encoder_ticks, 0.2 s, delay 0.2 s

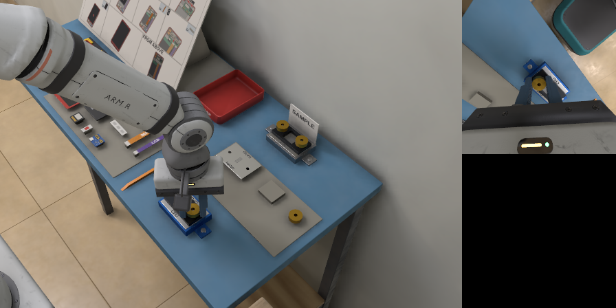R joints 19 14 125 0 42 -69, 443 -134 43, 0 0 -100, -76 65 0, 24. Torso joints 370. Camera 145 -549 792, 44 47 -76, 73 -69 0
2268,2207,3466,2048,2521,1262,24,370

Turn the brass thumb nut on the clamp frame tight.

2268,2208,3465,2051,2520,1854,19,370
